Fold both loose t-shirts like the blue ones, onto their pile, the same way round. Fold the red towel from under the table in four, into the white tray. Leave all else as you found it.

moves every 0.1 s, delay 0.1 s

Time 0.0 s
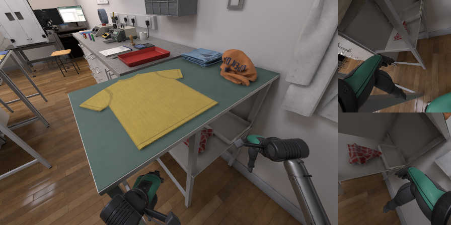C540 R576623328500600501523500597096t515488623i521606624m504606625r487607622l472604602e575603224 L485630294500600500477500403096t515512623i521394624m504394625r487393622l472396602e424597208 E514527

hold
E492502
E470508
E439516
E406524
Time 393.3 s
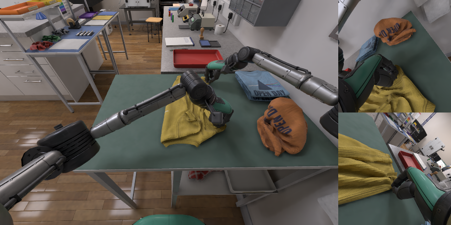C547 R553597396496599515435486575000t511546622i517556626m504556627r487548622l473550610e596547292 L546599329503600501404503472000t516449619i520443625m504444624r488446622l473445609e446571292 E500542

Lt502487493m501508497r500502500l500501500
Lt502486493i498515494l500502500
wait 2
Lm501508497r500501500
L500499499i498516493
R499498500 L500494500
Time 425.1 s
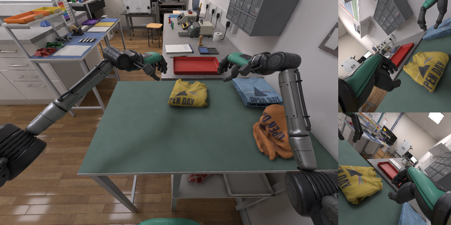C546 R561574380483590539464457583026t515526624i521567626m504567626r487568622l472570609e587586272 L494576384525591534446542428026t515474624i521432626m504432625r487432622l472430610e417566287 E500542

hold
hold
hold
L499498499
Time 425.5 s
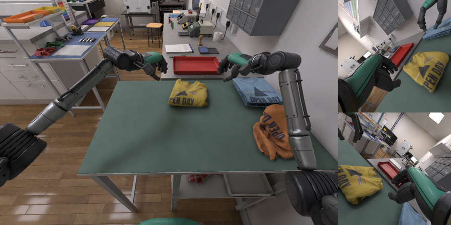C546 R561574380483591539464458583026t515526624i521567626m504567626r487568622l472570609e587586272 L494576384525591534445542428026t515474624i521432626m504432625r487432622l472430610e417566287 E500542

R500499500
hold
hold
hold
R514491487498507500500t500495500i500504500m500504500r500505500l500505500 L494496493t500505500i500496500m500495500r500495500l500495500
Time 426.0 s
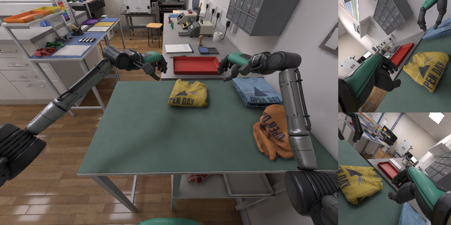C546 R561574380483591539464458583026t515526624i521567626m504567626r487568622l472570609e587586272 L494576384525591534445542428026t515474624i521432626m504432625r487432622l472430610e417566287 E500542

R528483475497515499500t500490500i500510500m500510500r500510500l500510500 L487493486t500507500i500493500m500493500r500493500l500493500
R533480469497517499500t500485500i500515500m500514500r500515500l501512500 L484492483i500494500
R534480469496517499500t500483500i500517500m500515500r500516500l501514500e510501489 L484492483
R534480470495517499500t500484500i500515500m500515500r500515500l501512499 L484492485
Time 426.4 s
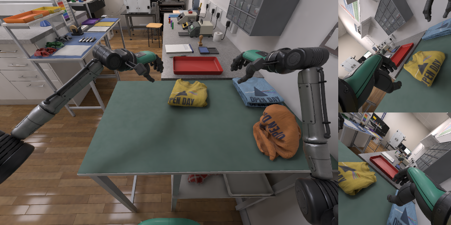C546 R573568370492592538481461590050t515515625i521580626m504579626r487580622l473581610e591587267 L488573378525591534445543428039t515480624i521426626m504426625r487426622l472423610e412566284 E500542

R534482471495517499500t500490500 L485493485
R533488472496515500500l500505498 L487494484
R531494472496513500500 L490493484
R529498472496513500500 L492494483499501500500
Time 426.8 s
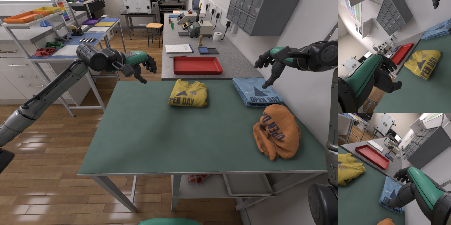C546 R588561357500594534503466594074t515502625i521592626m504591626r487592622l473591608e596587263 L482570371525590534445543428040t515480624i521425626m504425625r487426622l472423610e405565279 E500542

R529498472496513500500l499503499 L492494482499502500500
R529498472496513501500 L491494483
R529498472496513501500 L491495483500501500500
R530499473496513500500 L492495483500501500500
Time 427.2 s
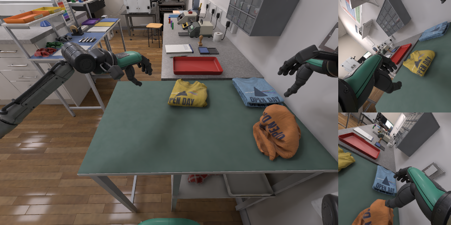C546 R600561345505596528522471593075t515502625i521592626m504592626r487592622l473593608e600587257 L479567363526591533444542429040t515481624i521425626m504425625r487426622l472423610e399564274 E500542

R528498475496512500500 L493494484
R517499484497507500500 L496497490499501500500
L498499497
R500500500
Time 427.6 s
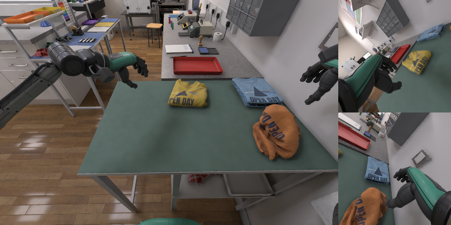C546 R610560336508597523535475591075t515502625i521592626m504592626r487592622l472594608e602587253 L476566358526591533443542429040t515481624i521425626m504425625r487426622l472423610e394563270 E500542

hold
hold
hold
R497508500499506501500
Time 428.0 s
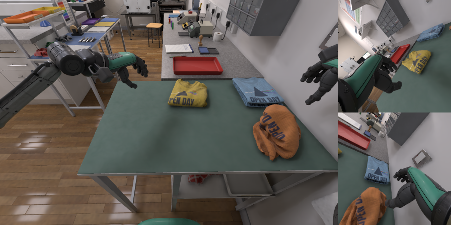C546 R610560336508597523534476591075t515502625i521592626m504592626r487592622l472594608e602587253 L476566358526591533443542429040t515481624i521425626m504425625r487426622l472423610e394562269 E500542

R493516501497513502500
R492519502496515502500
R492518502496515502500
R492518501496515502500
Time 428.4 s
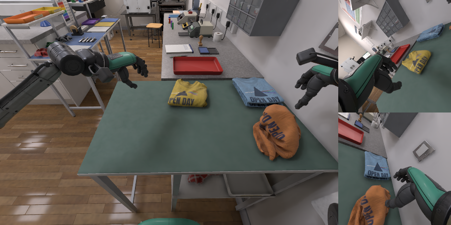C546 R607567336509598517551481584075t515502625i521592626m504592626r487592622l472594608e601588253 L476566358526591533443542429040t515481624i521425626m504425625r487426622l472423610e394562269 E500542

R493519501496514502500
R495521500497509501500
R498523500
R499525500
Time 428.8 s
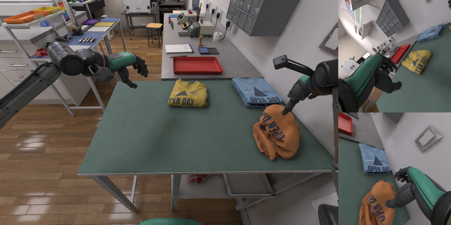C546 R605576337509599511565486575075t515502625i521592626m504592626r487592622l472594608e598590254 L476566358526591533443542429040t515481624i521425626m504425625r487426622l472423610e394562269 E500542

R499525499
R499524499
R499522500
R499514500
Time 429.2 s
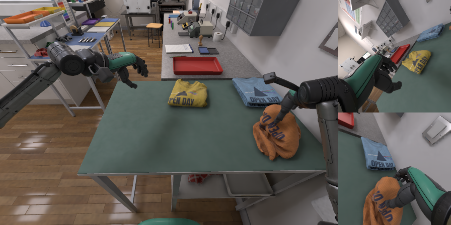C546 R604587337509599511565486575075t515502625i521592626m504592626r487592622l472594608e596594247 L476566358526591533443542429040t515481624i521425626m504425625r487426622l472423610e394563269 E500542

hold
hold
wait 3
Rt500503500i500498500m500496500r500496500l500496501
R500500500t500504500i500497500r500495500
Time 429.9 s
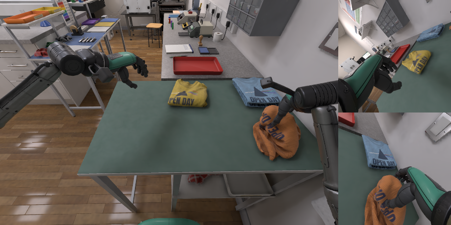C546 R604589337509599511565486575075t515502625i521592626m504592626r487592622l472593608e595595245 L476566358526591533443542429040t515481624i521425626m504425625r487426622l472423610e394562269 E500542

Ri500497500
Ri500500499r500496500l500499500
Rt500513500i500494500m500496499r500496500l499499499
Rt501523498i500489500m500493499r500496500l499500499
R500500500t502529496i500484500m500490499r500496500l499500499
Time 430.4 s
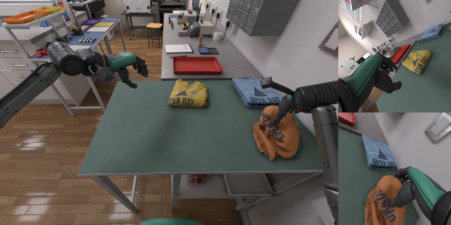C546 R604589337509599511565486575064t515508625i521588625m504587625r487586622l474584611e595595244 L476566358526591533443542429040t515481624i521425626m504425625r487426622l472423610e394562269 E500542

Rt502523495i500485498m500488499r500492500l499496498
R500501500t500511497i500488498m500489499r500488500l499491498
Rt499500500i500494499m500491500r500487500l499489498
Rt499494502r500490500l500492499
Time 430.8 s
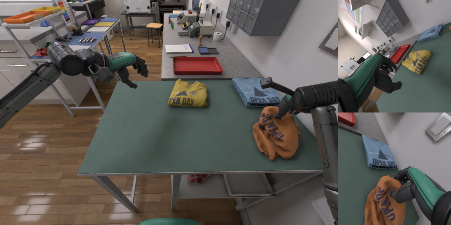C546 R604590337509599511564486575018t517537620i521568624m504572624r487574622l473575610e595595244 L476566358526591533443542429040t515481624i521425626m504425625r487426622l472423610e394562269 E500542

R500500500i500500501
Rt499493502i500502501m500501500r500499500l500501500
R500501499t499491502i500504501m500503501r500504500l500505500
Rt499490502i500505501m500504501r500506500l500506500
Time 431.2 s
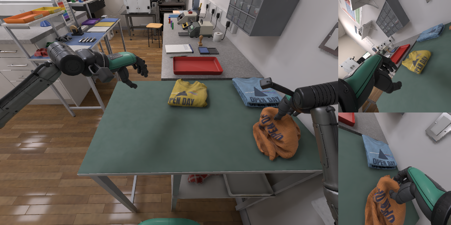C546 R604590337509599511565486575022t516531622i521568625m504569624r487567622l473569609e595595244 L476566358526591533443542429040t515481624i521425626m504425625r487426622l472423610e394562269 E500542

Rr500505500
Rm500502500
hold
hold
Rt500504500i500496500m500496500r500496500l500496500
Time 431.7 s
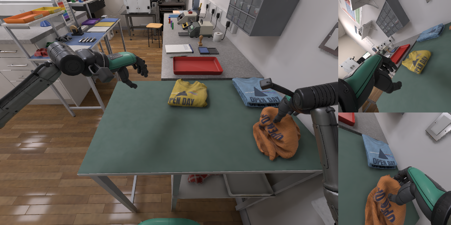C546 R604590336509599511565486575037t514521624i521573626m504573625r487573622l473575609e595595244 L476566358526591533443542429040t515481624i521425626m504425625r487426622l472423610e394562269 E500542

R500500500t501507499i500496499m500498500r500494500l500494500
Rt502516497i500492498m500496499r500494500l500494500
Rt502520494i500489497m500495498r500495500l500495500
R500500500t502521493i500489497m500494498
Rt502519492i499488497m500493498r500497500l500497500
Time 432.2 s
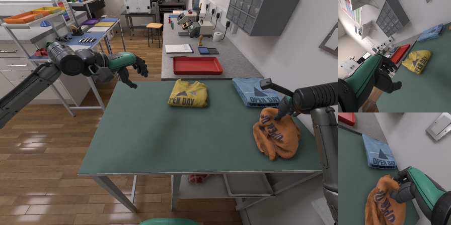C546 R604590337509599511565486575015t516536622i521564624m504568624r487567622l472568609e595595244 L476566358526591533443542429040t515481624i521425626m504425625r487426622l472423610e394562269 E500542

R500501500t501514495i499491498m500494499r500497500l500497500
Ri499490497m500495499r500497500l500497500
Rt502513494i500489496m500495499r500497500l500497500
R500500500t502514494i500487496m500494499r500496500l500497500
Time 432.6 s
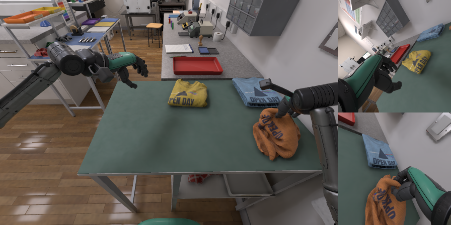C546 R604591337509599511565486575002t516545620i520561624m504562623r487563622l472564609e595595244 L476566358526591533443542429040t515481624i521425626m504425625r487426622l472423610e394562269 E500542

Rt502515493l500497500
R500501500i500486496
Rt502517492i500485495m500494498r500497500l500497500
hold
Rm501494498
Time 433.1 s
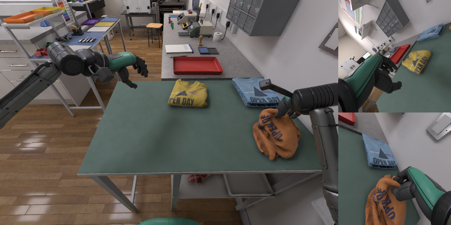C546 R604591337509599511565486575001t517544620i522560625m504560624r487558622l472559609e595595244 L476566358526591533443542429040t515481624i521425626m504425625r487426622l472423610e394562269 E500542

Rt501518492i498484495m501493498l500499500
Rr500499499
Rt501519491i499484494r500498499l500499500
Rt502520490i500483493m500493497r500498500l500498500
Rm500492497r500498500
hold
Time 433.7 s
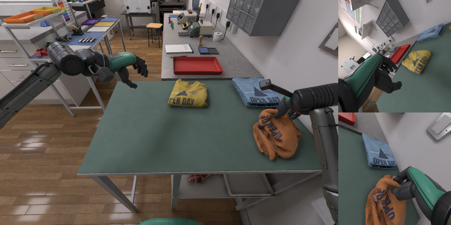C546 R604591337509599511565486575001t517544621i521560625m504559625r487556622l472557609e595595244 L476566358526591533443542429040t515481624i521425626m504425625r487426622l472423610e394562269 E500542

hold
Ri499482493r500499500
R499496500501499500500t502521490
R498484500502496500500l500499500
R497473500502492499500
R496469500502491498500r500499500
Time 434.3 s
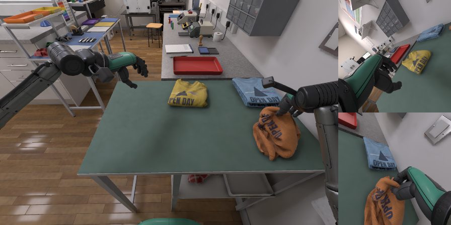C546 R603586337509599513561484577000t517544621i520561626m504559625r487555622l472556609e595595244 L476566358526591533443542429040t515481624i521425626m504425625r487426622l472423610e394562269 E500542

R497469500502491498500
R497468501503491498500
R496468501503490499500
R493467500505487498500
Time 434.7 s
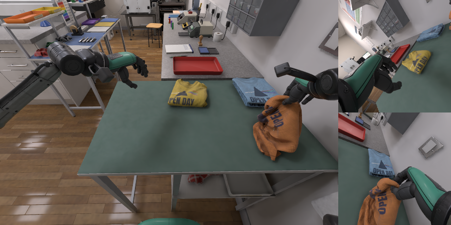C546 R602573337510598518549479585000t517545621i520561626m504559625r487554622l472556609e598592249 L476566358526591533443542429040t515481624i521425626m504425625r487426622l472423610e394562269 E500542

R491466499507485498500
R491466499507485498500m501492497
R491466499507485498500
R491466500507485498500t501521490r500499500
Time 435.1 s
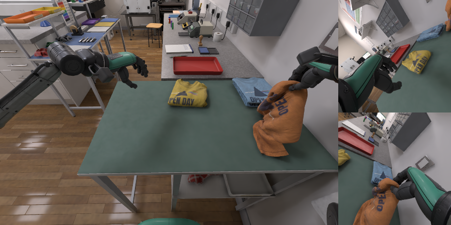C546 R598558337508595529529470591000t518545621i520561626m504558625r487554622l472556609e600589253 L476566358526591533443542429040t515481624i521425626m504425625r487426622l472423610e394563269 E500542

R490466500508485498500i500480493
R489465498509485499500l500499500
R487463496510485500500m500492496
R486462496510485501500t500522489r500499500
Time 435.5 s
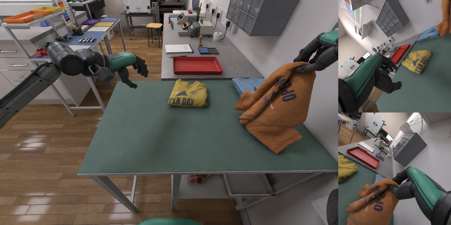C546 R593543337503591542507458590000t519545622i523561626m505558625r487553622l472555609e602585259 L476566358526591533443542429040t515481624i521425626m504425625r487426622l472423610e394562269 E500542

R486463496510485501500i497480492m500491496
R486463496510485501500
R485463496510485501500l500499500
R482466496510486502500
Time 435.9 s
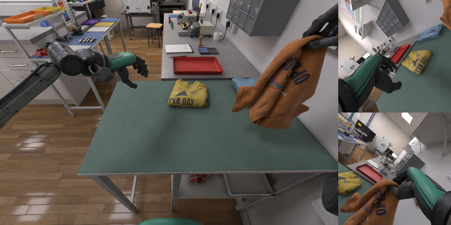C546 R586526336491583555488444582000t519545622i521561626m504558625r487552622l472555609e602580266 L476566358526591533443542429040t515481624i521425626m504425625r487426622l472423610e394562269 E500542

R479468496509488503500
R477469497509489503500
R477469497510489504500
R477469496510488504500
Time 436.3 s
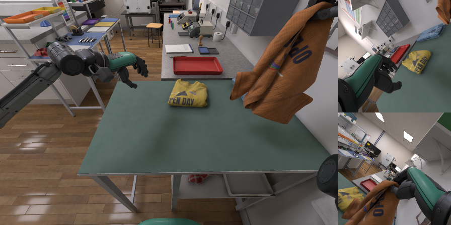C546 R577511335477574563476433570000t519545622i521561626m504558625r487552622l472554609e601575273 L476566358526591533443542429040t515481624i521425626m504425625r487426622l472423610e394562269 E500542

R476471496509489503500
R472478497507491503500
R468484497505492504500
R467487497505492503500
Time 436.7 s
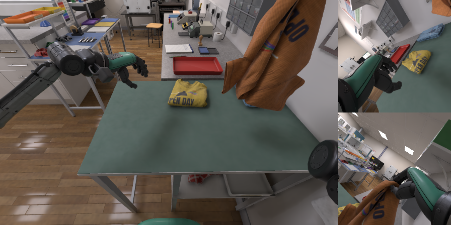C546 R563499333462564567469423556000t519546622i521561626m504558625r487552622l472554609e596570281 L476566358526591533443542429040t515481624i521425626m504425625r487426622l472423610e394562269 E500542

R467487498505492503500e484499512
R467487498505492503500
R471489497504493503500
R484494498
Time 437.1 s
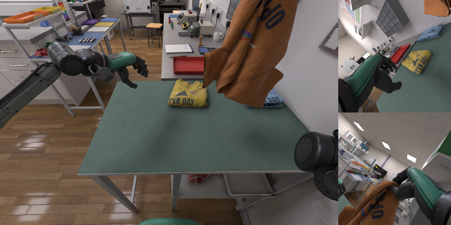C546 R548494332452558566466419547000t519546622i521560626m504557625r487552622l472554609e590569286 L476566358526591533443542429040t515481624i521425626m504425625r487426622l472423610e394562269 E500542

R496498499501499501500
hold
hold
hold
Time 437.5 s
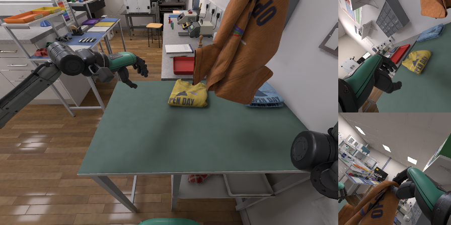C546 R547493332451557566466418546000t519546622i521560626m504557625r487552622l472554609e590569286 L476566358526591533443542429040t515481624i521425626m504425625r487426622l472423610e394562269 E500542

hold
R500500500
R500501501
hold
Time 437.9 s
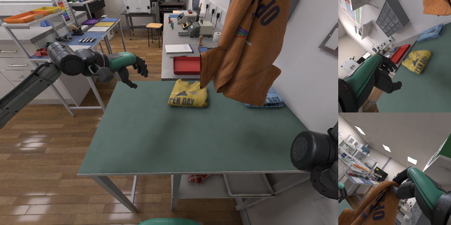C546 R547494332451557566466418546000t519546622i521560626m504557625r487552622l472554609e590569286 L476566358526591533443542429040t515481624i521425626m504425625r487426622l472423610e394562269 E500542

hold
hold
hold
R500499499
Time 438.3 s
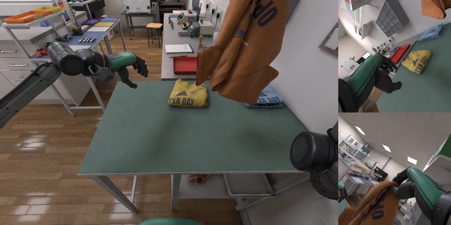C546 R547494332451557566466418546000t519546622i521560626m504557625r487552622l472554609e590569286 L476566358526591533443542429040t515481624i521425626m504425625r487426622l472423610e394562269 E500542

hold
hold
hold
hold
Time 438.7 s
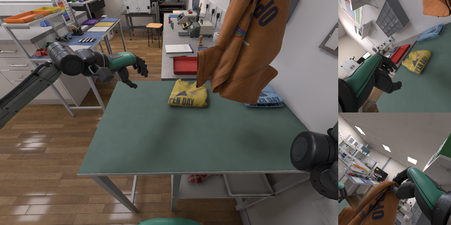C546 R547494332451557566466418546000t519546622i521560626m504557625r487552622l472554609e590569286 L476566358526591533443542429040t515481624i521425626m504425625r487426622l472423610e394562269 E500542

hold
hold
hold
hold
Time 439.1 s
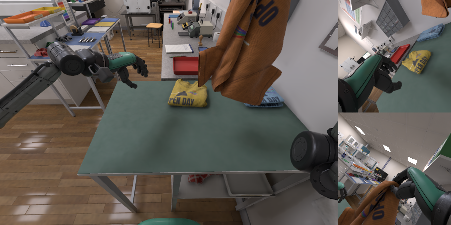C546 R547494332451557566466418546000t519546622i521560626m504557625r487552622l472554609e590569286 L476566358526591533443542429040t515481624i521425626m504425625r487426622l472423610e394562269 E500542

hold
hold
hold
hold
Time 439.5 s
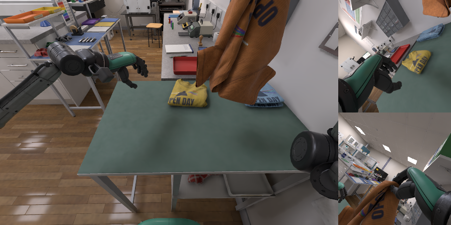C546 R547494332451557566466418546000t519546622i521560626m504557625r487552622l472554609e590569286 L476566358526591533443542429040t515481624i521425626m504425625r487426622l472423610e394562269 E500542

hold
hold
hold
hold
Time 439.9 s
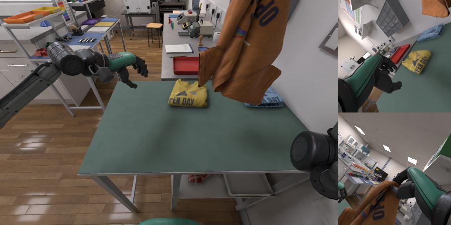C546 R547494332451557566466418546000t519546622i521560626m504557625r487552622l472554609e590569286 L476566358526591533443542429040t515481624i521425626m504425625r487426622l472423610e394562269 E500542

hold
hold
hold
hold
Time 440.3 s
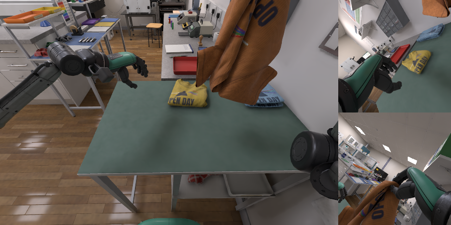C546 R547494332451557566466418546000t519546622i521560626m504557625r487552622l472554609e590569286 L476566358526591533443542429040t515481624i521425626m504425625r487426622l472423610e394562269 E500542

hold
hold
hold
hold
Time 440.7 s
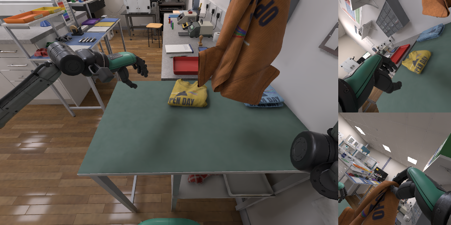C546 R547494332451557566466418546000t519546622i521560626m504557625r487552622l472554609e590569286 L476566358526591533443542429040t515481624i521425626m504425625r487426622l472423610e394562269 E500542

hold
hold
hold
hold
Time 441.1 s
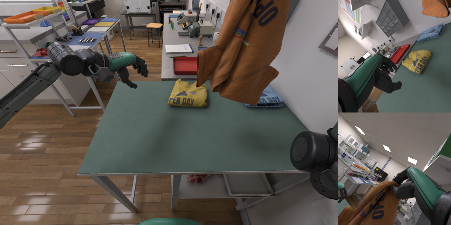C546 R547494332451557566466418546000t519546622i521560626m504557625r487552622l472554609e590569286 L476566358526591533443542429040t515481624i521425626m504425625r487426622l472423610e394562269 E500542

hold
hold
hold
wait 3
R499510499498495498500
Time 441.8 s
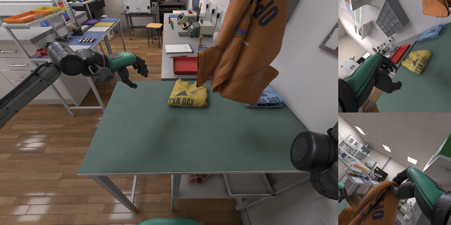C546 R547494332451557566466418546000t519546622i521560626m504557625r487552622l472554609e590569286 L476566358526591533443542429040t515481624i521425626m504425625r487426622l472423610e394562269 E500542

R498521497495489495500
R498526497494487494500
R498525497495487495500
R498525496495487495500
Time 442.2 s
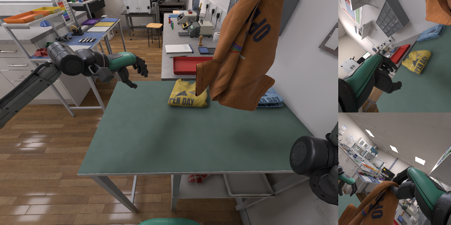C546 R546503331446565554454424545000t519546622i521560626m504557625r487552622l472554609e589574283 L476566358526591533443542429040t515481624i521425626m504425625r487426622l472423610e394562269 E500542

R497525496494487494500e496508496
R498526498494488493500
R499527498495488492500
R499527498495489491500
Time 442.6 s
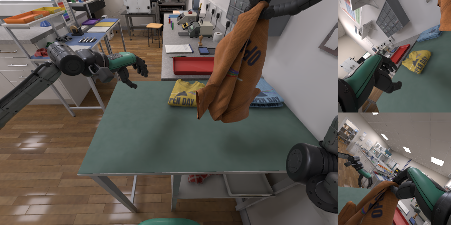C546 R545513329444572540441431542000t519546622i521560626m504557625r487552622l472554609e589576281 L476566358526591533443542429040t515481624i521425626m504425625r487426622l472423610e394563269 E500542

R499527498495490491500r500499500
R499526498495489491500
R497526498495489492500e514500492
R489527499496492493500e512503490
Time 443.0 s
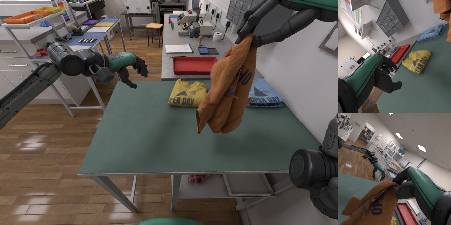C546 R545526328448582526426442535000t519546622i521560626m504557625r487552622l472554609e590578279 L476566358526591533443542429040t515481624i521425626m504425625r487426622l472423610e394563269 E500542

R482528500497495494500
R477527500498495495500
R476527500498495495500
R476527499498496495500
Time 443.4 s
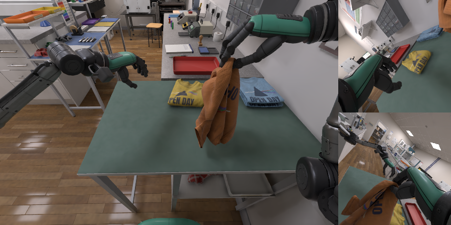C546 R537540327455588515417452529000t519546622i521560626m504557625r487551622l472554609e591581275 L476566358526591533443542429040t515481624i521425626m504425625r487426622l472423610e394562269 E500542

R479525499499496495500
R487515500
R496505500
hold
